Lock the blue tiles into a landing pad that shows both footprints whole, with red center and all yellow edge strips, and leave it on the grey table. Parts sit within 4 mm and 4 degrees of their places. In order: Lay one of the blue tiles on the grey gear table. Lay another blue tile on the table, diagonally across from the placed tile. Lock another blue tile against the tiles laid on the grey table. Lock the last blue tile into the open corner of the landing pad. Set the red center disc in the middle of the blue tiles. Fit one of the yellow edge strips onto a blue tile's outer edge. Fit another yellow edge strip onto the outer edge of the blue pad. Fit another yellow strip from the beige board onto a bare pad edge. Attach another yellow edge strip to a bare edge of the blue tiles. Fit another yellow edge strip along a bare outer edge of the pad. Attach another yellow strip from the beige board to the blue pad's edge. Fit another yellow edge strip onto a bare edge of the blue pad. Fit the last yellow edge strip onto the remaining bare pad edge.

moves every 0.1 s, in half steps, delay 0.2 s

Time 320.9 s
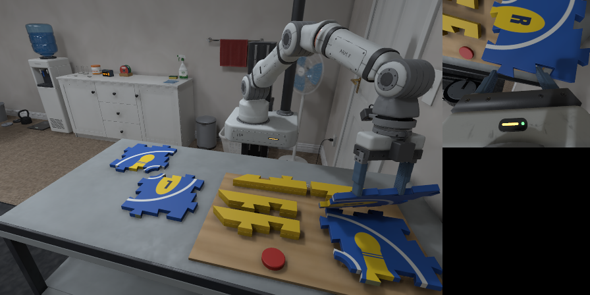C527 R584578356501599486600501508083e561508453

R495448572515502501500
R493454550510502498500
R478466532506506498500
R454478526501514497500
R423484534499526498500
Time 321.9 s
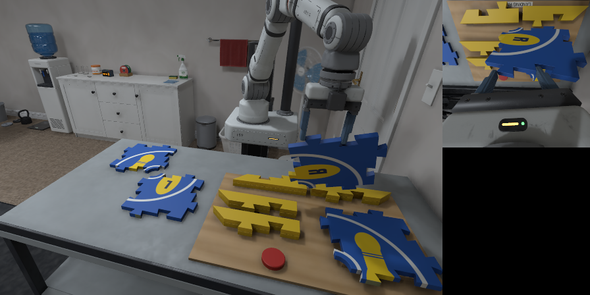C527 R559562383500600499598500481083e549484473

R374496552502540499500
R374496552502540499500
R375496554501542497500
R377496553499542498500
R376498552499540498500
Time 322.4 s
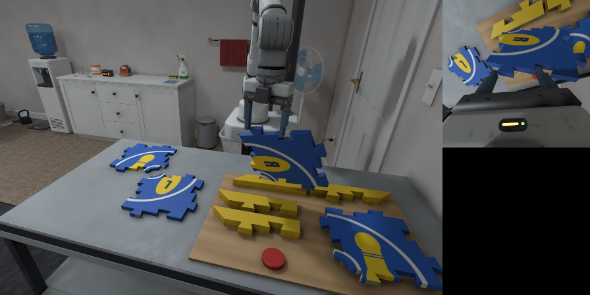C527 R525562396500600500585500447083e536476485

R374496552502540499500
R374496552504540494500
R376496551506540489500
R376498551508540486500
R376498551506540489500
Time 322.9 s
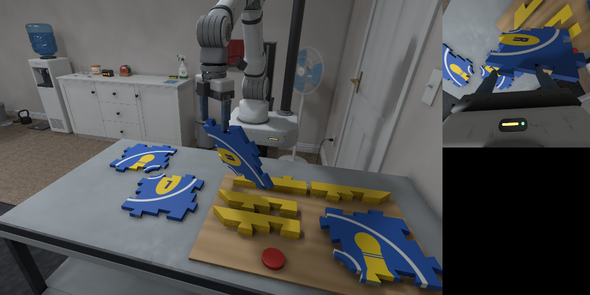C527 R492562410502600501559500419083e525473492

R376498551506542487500
R376496551503542486500
R376498551503540486500
R382500549503538486500
R402510542501532485500
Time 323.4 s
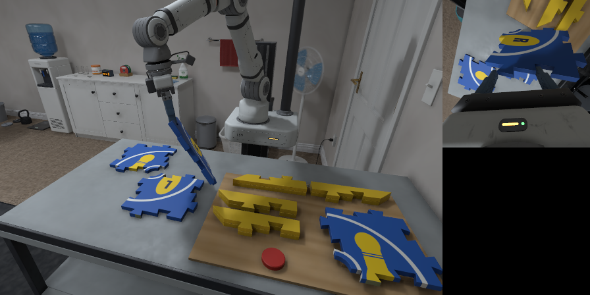C527 R460562423515599504526500403083e508478492

R426522530499524487500
R455538517499514492500
R472546506
R462538502499500498500
R441526503
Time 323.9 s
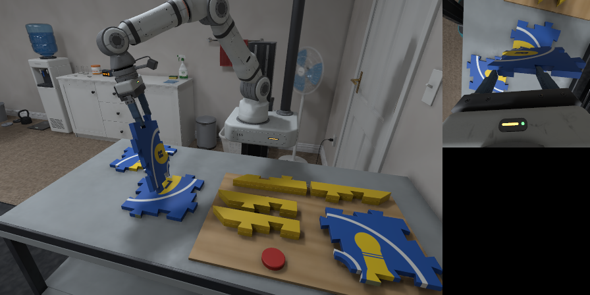C527 R439569431525597501503500400084e492486491

R419534505499500503500
R408544505500500506500
R404556507502500512500
R404564507504498516500
R404566507501498519500
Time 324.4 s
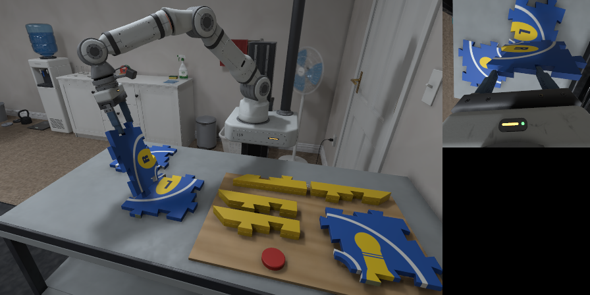C527 R421576432523597499503499400083e481497488

R407566508498500522500
R413578508497500525500
R421584507497498527500
R432592507499498520500
R439594508
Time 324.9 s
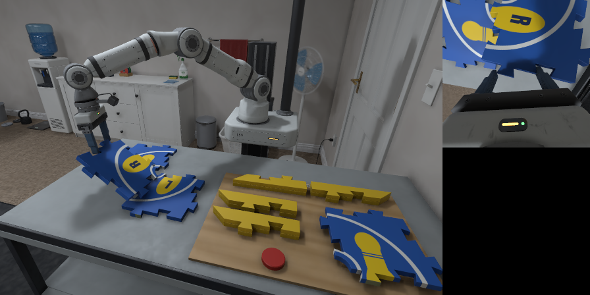C527 R397595433507600500503500400083e469513485

R452596508
R462586508
R478564504
R490540502
R496518501
